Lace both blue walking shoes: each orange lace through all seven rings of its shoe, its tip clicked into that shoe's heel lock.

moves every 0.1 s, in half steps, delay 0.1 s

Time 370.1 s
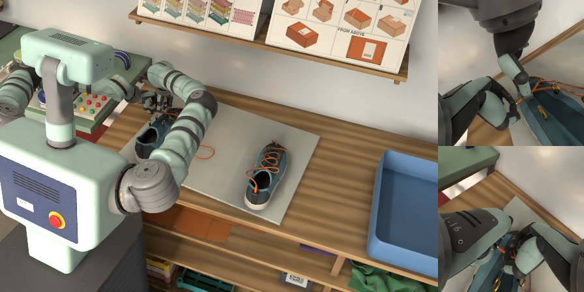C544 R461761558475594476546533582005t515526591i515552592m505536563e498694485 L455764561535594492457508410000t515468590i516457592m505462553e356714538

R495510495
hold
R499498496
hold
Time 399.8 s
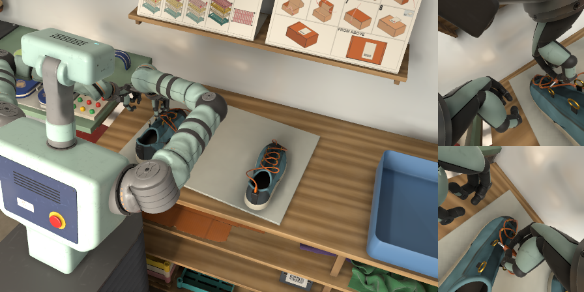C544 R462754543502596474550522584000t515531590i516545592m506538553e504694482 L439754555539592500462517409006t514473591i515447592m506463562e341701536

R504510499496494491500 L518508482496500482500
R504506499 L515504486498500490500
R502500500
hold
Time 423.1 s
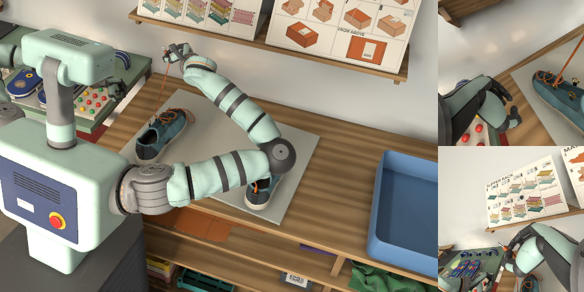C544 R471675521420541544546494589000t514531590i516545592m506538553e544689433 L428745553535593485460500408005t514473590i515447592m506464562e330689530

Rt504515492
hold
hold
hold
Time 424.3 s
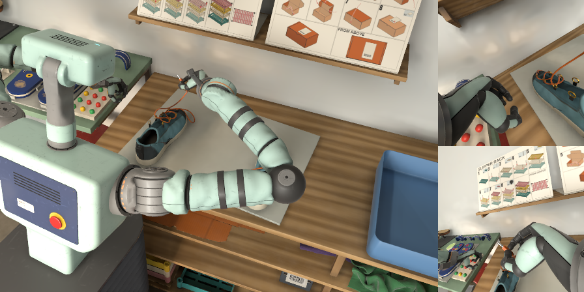C544 R484694508421551534541503591000t516530591i516544592m506538553e547689411 L428745553535593485460500408005t514473590i515447592m506464562e330689530

R514558478477494470500
R507560484477494468500
R502572491475494473500
R497586503476496477500 L502498498
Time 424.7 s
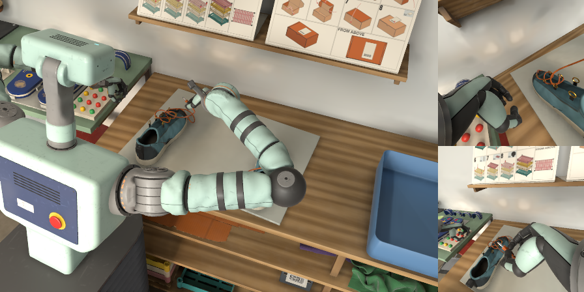C544 R488709503432571519538511592000t516530591i516544591m506538553e547688410 L428745553534593485460500408005t514473590i515447592m506464562e330689530

R489592517480496486500 L515502493498500502500
R485592532483494496500 L530506487497498505500
R480590548481492498500 L543508482497500507500
R474584557481490496500 L550510478498500509500
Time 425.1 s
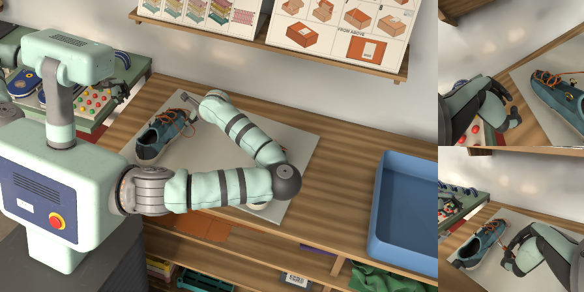C544 R486729506439579504535523591000t516530591i516544591m506538553e547698422 L431746552533593484460498408005t514473590i515447592m506464562e334690532

R469578562477492491500 L552512476498500509500
R467572563477494487500 L550512476497500507500
R466560559476494485500 L550512476497500507500
R467544553478496484500t502515490 L550512476496500509500e569502515
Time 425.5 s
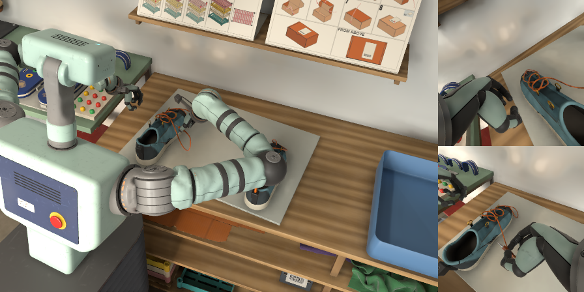C544 R481748519444581485531537588000t516530591i516544591m506538553e541708444 L442749547527595482460494408005t514473590i515447592m506464562e347693538

R471528543483498487500 L550510476497500507500
R477518536488496492500 L546510477497500507500
R479512527493496495500 L535508482
R481508523493498495500 L522502489498500502500
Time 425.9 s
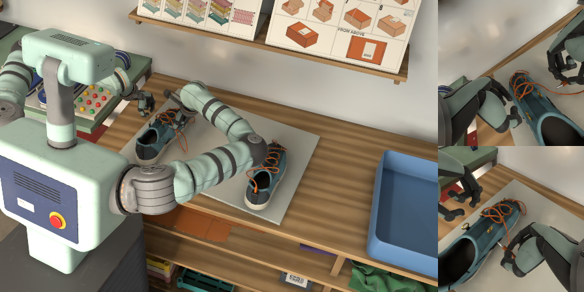C544 R475756529451582471531547582000t516530591i516544591m506538553e531710460 L453753542521596480461489409005t514473590i515447592m506464562e362693540

R481504517 L511498493
R480500511
R486496503500500500500 L500498498500500500500
R496496499
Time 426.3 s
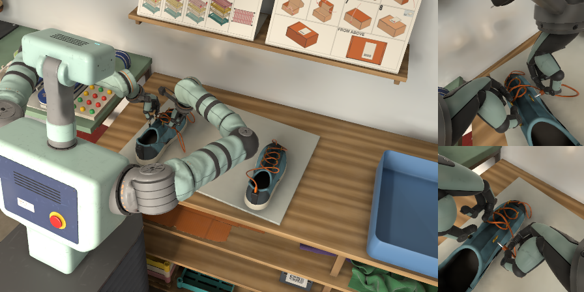C544 R471758533453582467531550581000t516530591i516544591m506538553e526710466 L456754541520596479461488409005t514473590i515447592m506464562e366694540

hold
hold
hold
R500494502499494496500 L503498495
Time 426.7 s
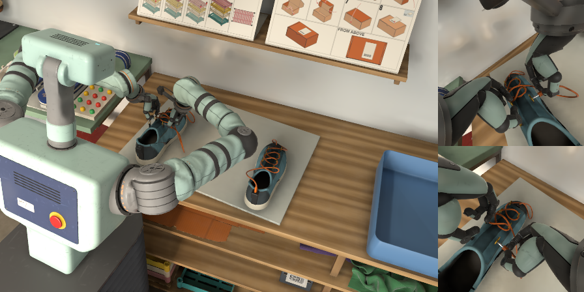C544 R470758533453582467531550581000t516530591i516544591m506538553e526710466 L456754541519596479461488409005t514473590i515447592m506464562e366694540

R499492506496490493500 L507498494
R493494506497492495500 L507498496
R487496505 L507498496500498500500
R488496503498500500500 L507498496
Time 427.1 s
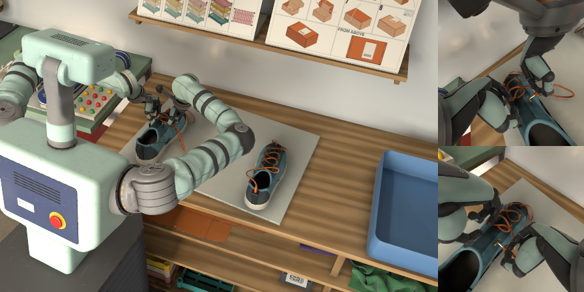C544 R470758534458583463529551581000t516530591i516544591m506538553e523709469 L458754540519596479461488409005t514473590i515447592m506464562e367694540

R492496500 L505498497
R494496499 L503498495
hold
hold
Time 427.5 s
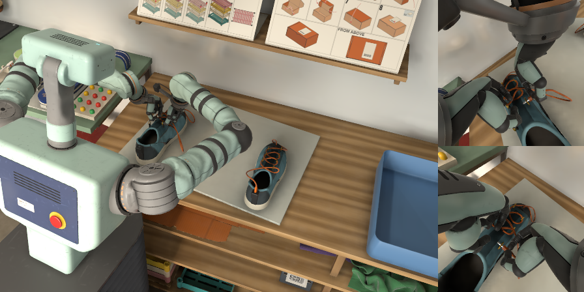C544 R468758535458582462528552581000t516530591i516544591m506538553e522708470 L459754540520596479462488408005t514473590i515447592m506464562e369694540

hold
hold
R497496497501498504500 L503500495
R493494497501496506500 L505504493
R494496499501498504500 L506508492
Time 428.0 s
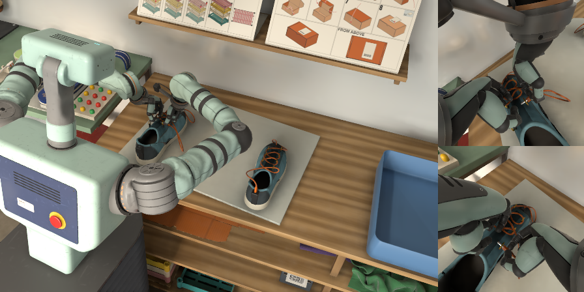C544 R468757535457582462527552581000t516530591i516544591m506538553e522709470 L460755539520596479462488408005t514473590i515447592m506464562e369695540

R494496499 L508510492
R492496500 L506508492
R492496502 L503504493
Rt501512493i502490494m500500499
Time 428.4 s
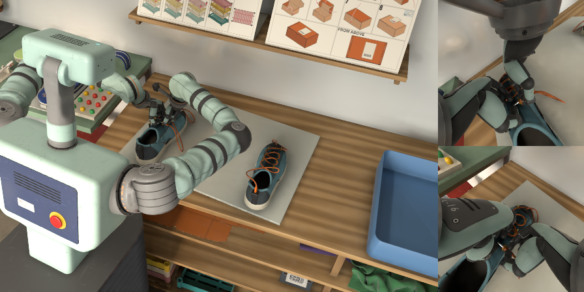C544 R466757536456581462526552582000t516530591i516544591m506538553e521709470 L461757538520596479462488408005t514473590i515447592m506464562e371696540

Rt500507495i501494497
hold
hold
R500498498498500500500
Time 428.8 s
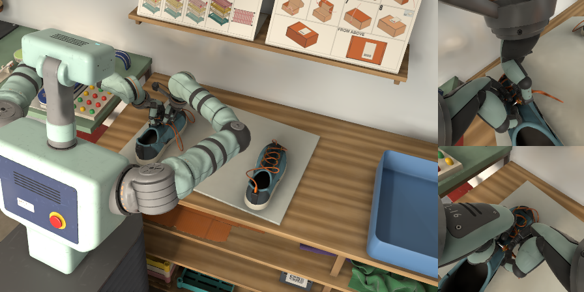C544 R466757536456581462526552582000t515530590i516545592m506538552e521709471 L461757538520596479462488408005t514473590i515447592m506464562e371697540

hold
Lt500498500i500503500
Lt501496500i501505500
hold
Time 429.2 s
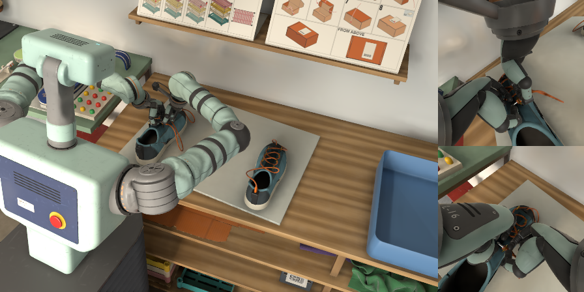C544 R466757536456581461526553581000t515530590i516545592m506538552e521709471 L461757538520596479462488408004t514473590i515449592m506464562e371697540

Lt500497500i500505500
Lt500497500i500505500
Li501505500
Lt500497500
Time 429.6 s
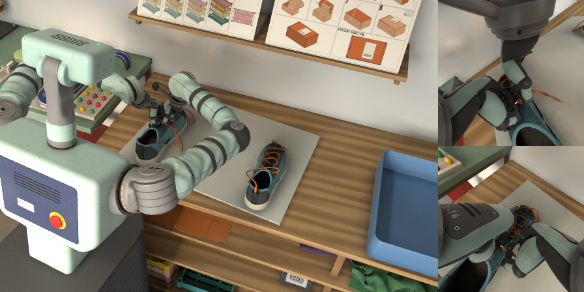C544 R466757536456581461526553581000t515530590i516545592m506538552e521709471 L461757538520596479462488408000t515469591i516455592m506464562e371697540

Lt500500499i500501499
Lt500498498i500503498m500500499
Lm500500498
Lt501496498i501504498m500500497
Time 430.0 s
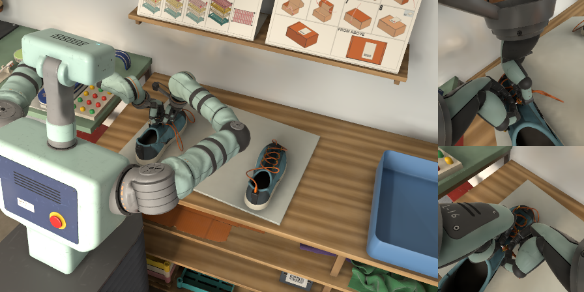C544 R466757536456581461526553581000t515530590i516545592m506538552e521709471 L461757538520596479462488408000t515468590i516457591m506464561e371697540

Lm500500497
Lt500497499i500502499m500500497
Lm500500497
hold
Lm500499498
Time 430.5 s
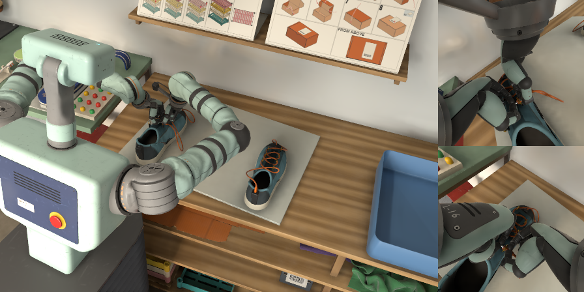C544 R466757536456581461526553581000t515530590i516545592m506538552e521709471 L461757538520596479462488408000t515468590i516457591m506464557e371697540

Lt501496498i501504498
Lt501493497i501506497m500499498
Rt500505498i501495497
Rt500502499i500498499 Lm500500498
Rt500499500i500501500 Li502507496
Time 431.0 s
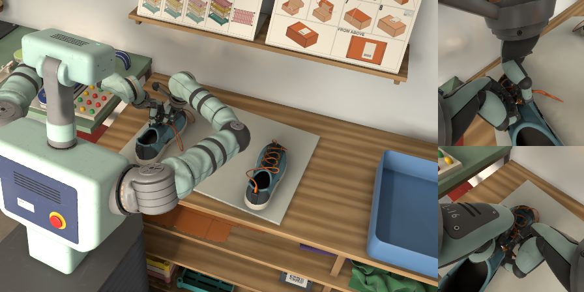C544 R466757536456581461526553581000t515530590i516545592m506538552e521709471 L461757538520596479462488408000t515468590i516457592m506462554e371697540

Rt500498500
Rt500498500i500502500
Rt500497500i500503500
Rt500496500i499505500m500500501
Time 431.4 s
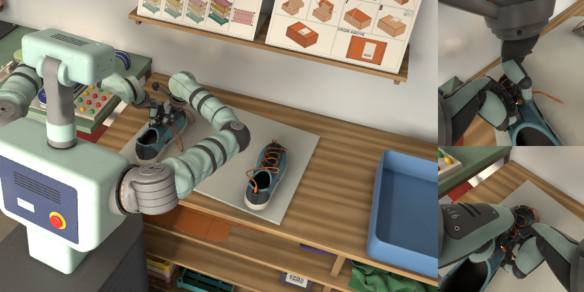C544 R466757536456581461526553581001t515528590i516546592m506538552e521709471 L461757538520596479462488408000t515468590i516457592m506463553e371697540

Rt500498500i499506499m500499504
Rm500499505
Rt500501500m500500505
Ri500502500m499500505
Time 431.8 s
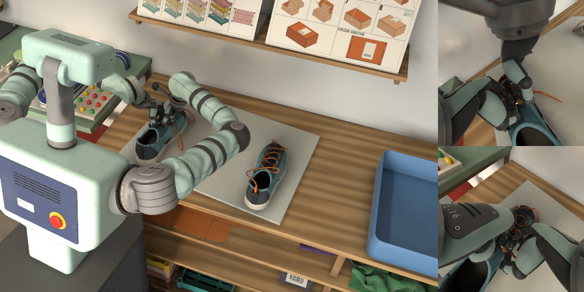C544 R466757536456581462526553581006t515526590i515552591m506537556e521709471 L461757538520596479462488408000t515468590i516457592m506463553e371697540

Rm499500505
hold
Rm500500502 L498496498
R500496498502500502500 L496496499502500502500
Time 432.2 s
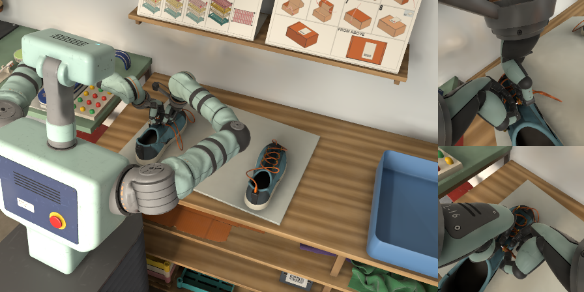C544 R466757536456581462526553581005t515527590i515552591m505537561e521709471 L461757538520596479462488408000t515468590i516457592m506463553e371697540

R502496498503500503500i499502501 L494496501
R503498497502500508500 L492494502505500505500
R505496497505500511500 L490492500510502510500
R509494496508500517500 L492492500514502515500
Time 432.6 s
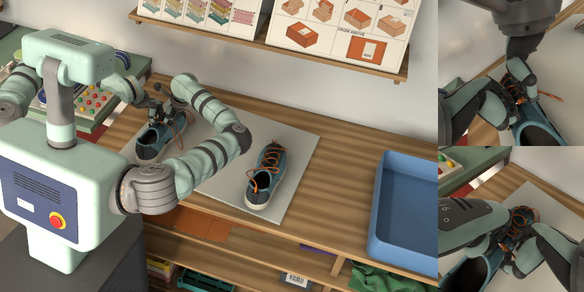C544 R466757536452580463523552582006t515527590i515554592m505537562e522710470 L460757539517597482462490408000t515468590i516457592m506463553e371696540

R513494495510500524500i500499500 L494490499517502523500
R518490496511500530500 L494486499521502528500
R520488496512500528500i500498500 L498486498520502526500
R518490496512500524500 L500488498517502521500t501492496
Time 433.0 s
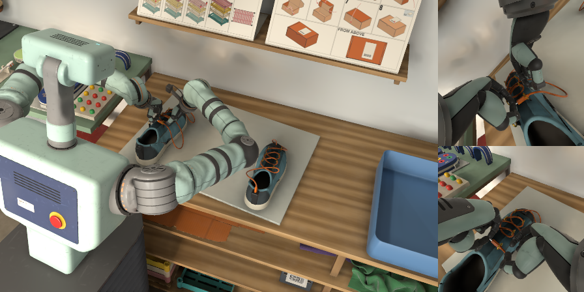C544 R469756536438572469514549586006t515527590i515553592m505537562e527716463 L458755540499600496462496408000t515468590i516457592m506463553e377691539

R510492498505500515500 L498492498509500512500
R502496500501500506500 L498494498503500505500
L498496498
hold
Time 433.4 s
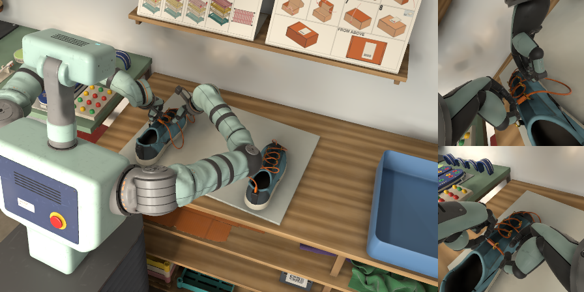C544 R471755536432567472510546588005t515527590i515552592m505537562e529719459 L457754540491600502461498408000t515468591i516457592m506463553e383687538

hold
R499496496
hold
hold
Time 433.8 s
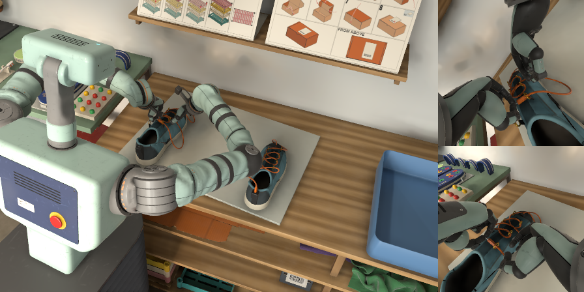C544 R471755535432567472510546588005t515527590i515552592m505537562e529720459 L457754540491600502461498408000t515468591i516457592m506463553e383687538

R482494504505508495500
R467492507508514490500
R466494505506514490500
R472498504505512493500
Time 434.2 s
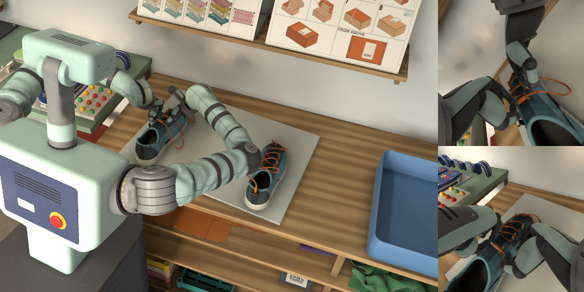C544 R467754537433571479517543589005t515527590i515552592m505537562e529719460 L457754540491600502461498408000t515468591i516457592m506463553e383688538

R478504501
R483506498
R485506497
R487506497
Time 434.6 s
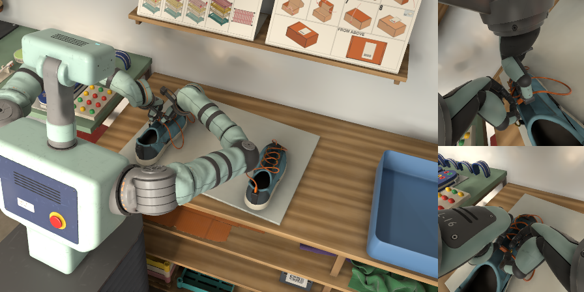C544 R463756537434573482522541588005t515527590i515552592m505537562e528718462 L457754540491600502461498408000t515468591i516457592m506463553e383688538

R491504498
hold
hold
Rt500501500i501497499
Rt500504500i501494499
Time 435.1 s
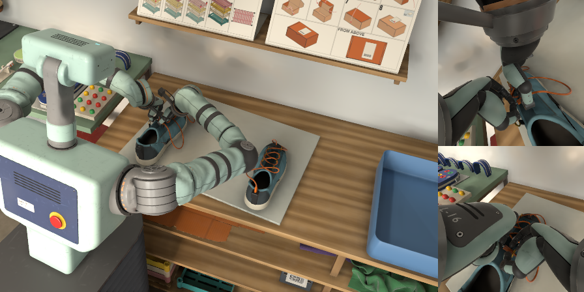C544 R461757537434573482522541588005t515527590i515552592m505537562e527719462 L457754540491600502461498408000t515468591i516457592m506463553e383688538

Ri501495500
Ri500495500
Rt500498500i500495500
Rt500500499i500498499
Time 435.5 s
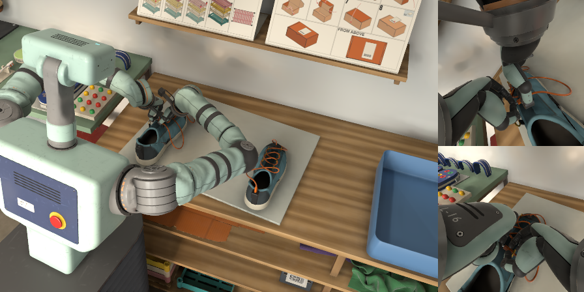C544 R461757537434573482522541588000t515529591i515547592m505537562e527719462 L457754540491600502461498408000t515468591i516457592m506463553e383688538

Rt500503498i501497497m500500499
Rt500507497i501495496m500500497
Rt501507497
Rt501507497i501494497m500500497
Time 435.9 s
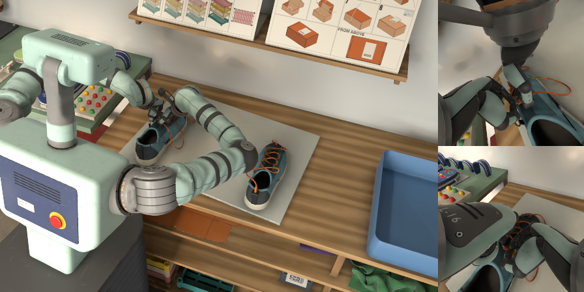C544 R462757537434573482522541588000t515530590i516545591m505537560e527719462 L457754540491600502461498408000t515468591i516457592m506463553e383688538

Rm500500497
hold
Ri501493497m500500497
Rt501509497i502492496 Lt501494497i501505497
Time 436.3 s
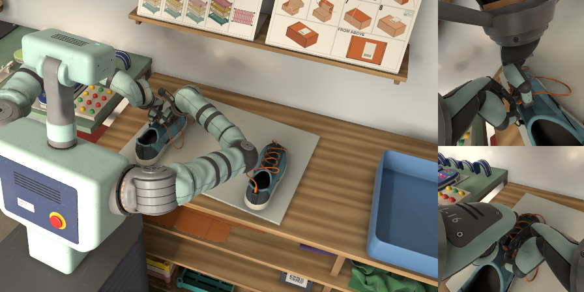C544 R462757537434573482522541588000t515530589i516545591m505537557e527719462 L457754540491600502461498408000t515468591i516457592m506463553e383688538

Rt501509496i502491495 Lt500498499i500502499
Rt501510495i501490494 Lt500501500i500499500
Rt501510495i499489493 Lt500502500
Rt502511494i502488492m500500501 Lt500503500i500498500
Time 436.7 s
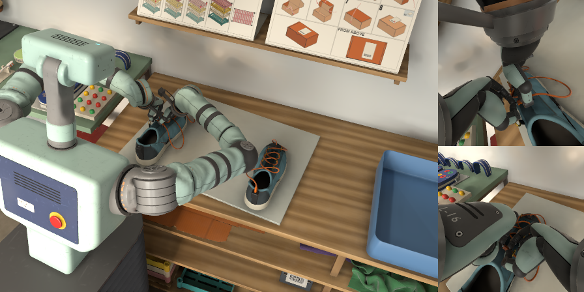C544 R461757537434573482522541588000t515531590i516545592m505537555e527719462 L457754540491600502461498408000t515468591i516456592m506463553e383687538

Rt502512494i502487492 Lt500504500i499494500m500500501
Rt501510495i501490493m500501499 Lt500505500i499492500m500501505
Rt501509496i502490494 Lt500503500m500500505
Rm500500498 Lm500500505
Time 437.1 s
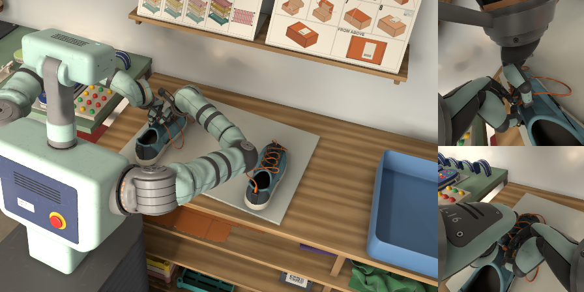C544 R461757537434573482522541588000t515531590i517545592m505537555e527719462 L457754540491600502461498408004t515473591i515450592m506463556e383688538

Rm500500498 Lm500500505
L498496498
L496492499
L494486501
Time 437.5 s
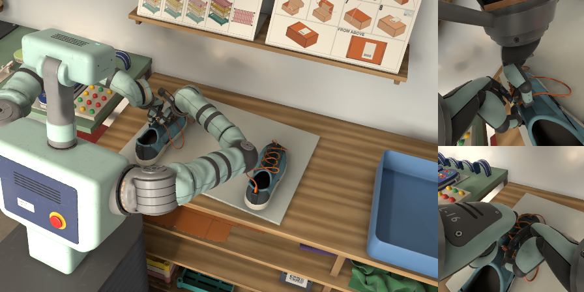C544 R462757537434573482522541588000t515531590i516545592m505538553e527719462 L457754540491600502461498408006t514474591i515448592m506464561e383687538

R496494499 L489480505
R492492502 L483476506
R485488507 L476474510
R479484509 L470472513
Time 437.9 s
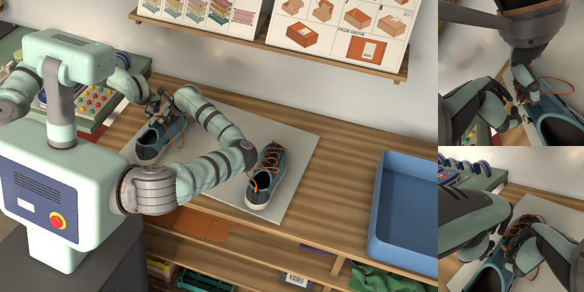C544 R461756538434573482522541588000t515531590i516545592m505538553e526719463 L454750541491600502461498408006t514474591i515448592m506463562e380685538

R481482508 L472474514
R487484507 L476478512
R489488505t502510495 L476482510
R486490503 L476484510
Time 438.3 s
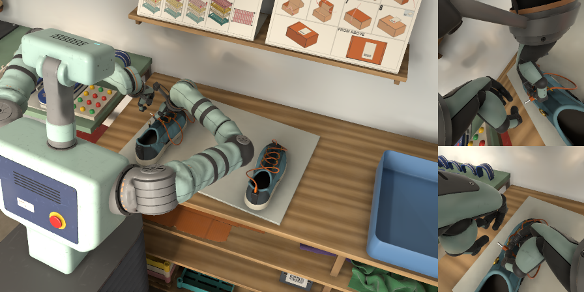C544 R457753540434573482522541588000t515531590i516545592m505538553e524717466 L449745545492600502461498408006t514474591i515448592m506463562e373682538

R485490505 L476486510
R484488504501502496500 L474488510500500498500
R490488494501508485500 L475496506500500492500
R496488484501514475500 L475504499501500485500
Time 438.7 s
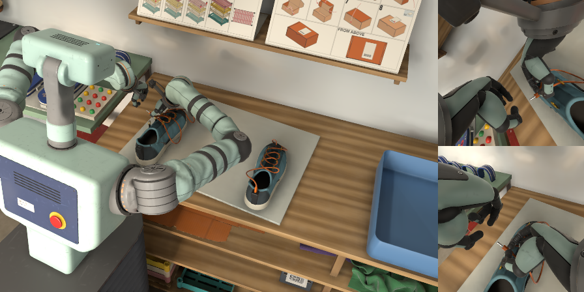C544 R454752541436575483524541588000t515531590i516545592m505538553e522716468 L443743547493600502461499408006t514474591i515448592m506463562e366681538

R500490480501518469500 L467508501502502481500
R500490480501518467500 L460510505501502479500
R500488480501518467500 L460508503500502482500
R500488482501516467500 L464508502500502482500
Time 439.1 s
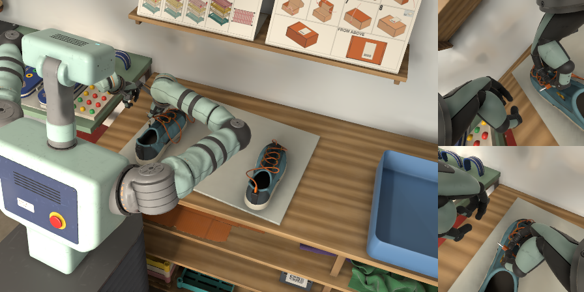C544 R455750538453588491544532584000t515531590i516545592m505538553e521707471 L436746548507600502461505408006t514474591i515448592m506463562e353685538

R502490481499514467500t502512494i502488492 L466508502500500482500
R502492481497510468500t502514492i502487490 L469508501500500482500
R505494487493498469500t503516491i503485489 L487508495500502480500
R506498490487488470500t502515491 L501508487501502479500
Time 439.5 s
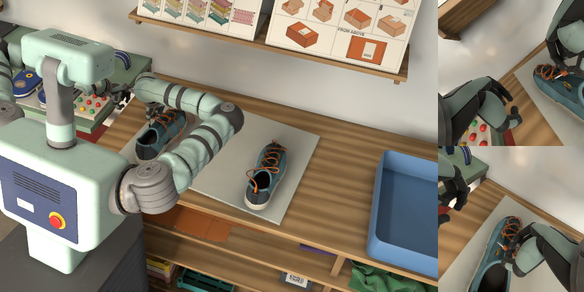C544 R456749534475596493558521579000t515531590i516545592m505538553e516697476 L430748549522598502461511409006t515474591i515448592m506463562e340689535

R506502492483482471500t502510494i502489492m500501499 L505510487502502481500e485518495
R506502492484482473500t502509495i502490493 L503510487500502482500
R506502492486482472500 L505508487500500482500
R507504494486482474500 L511508483501500479500
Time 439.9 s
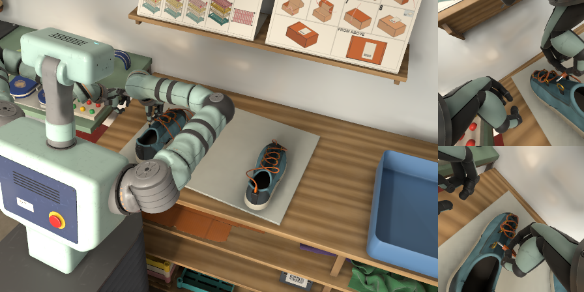C544 R458750533498598480551519584000t516531590i516545592m505538552e509692480 L431751547536593502462517409006t515474591i515448592m506463562e335693533

R505508497490488484500 L527508475501502479500
R504510501494494491500 L539508473500502482500
R504506501 L531504481
hold
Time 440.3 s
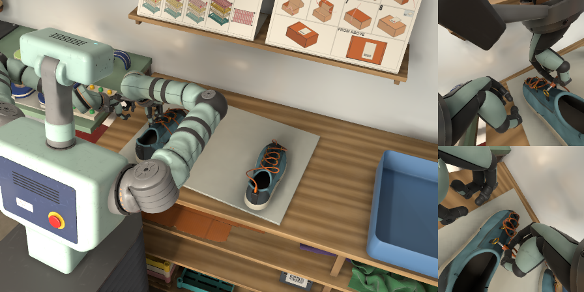C544 R459753533511596473547519586000t516531591i516545592m505538552e504692482 L437753542548587501464522409006t515474591i515448592m506463562e336701534

R501498496
hold
hold
L502498498
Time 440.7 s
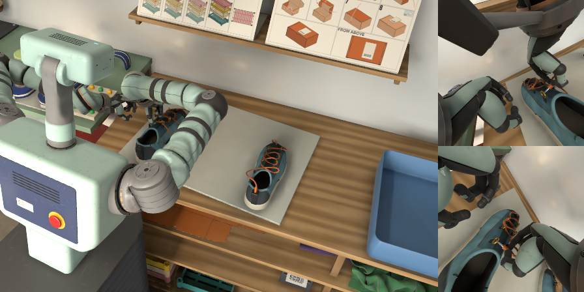C544 R459753533511596473547519586000t516530591i516545592m505538552e504692482 L438753542549587502464522409006t515474591i515448592m506463562e337702534

hold
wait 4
L501496496
hold
hold
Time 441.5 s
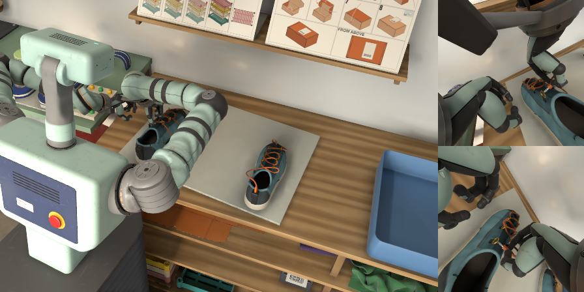C544 R459753533511596473547519586000t516530591i516545592m505538552e504692482 L438753542549587502464522409006t515474591i515448592m506463562e337702534

L502496498
hold
R500498498500498502500 L507498496
R498502500502494508500 L515498493503500503500
R496506501504494516500 L522498489503500505500
R494508499510498524500 L524500488503502505500e534500513
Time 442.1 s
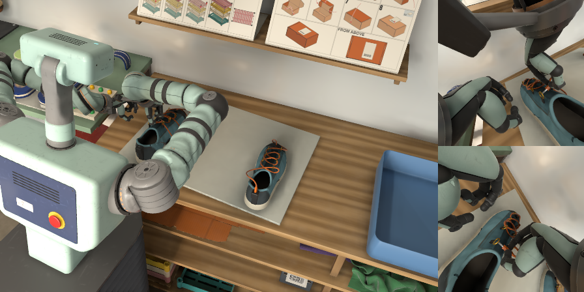C544 R459754533509596474544520587000t516530591i516545592m505538552e505693482 L439753541548588502463522410006t515474591i515448592m506463562e339702535

R492506500512500526500 L524498488503502505500
R494504499510500524500t501511494m500499501 L522498489503500505500
R496500499508500517500t500510494 L517498492503500505500
R498500498504500507500
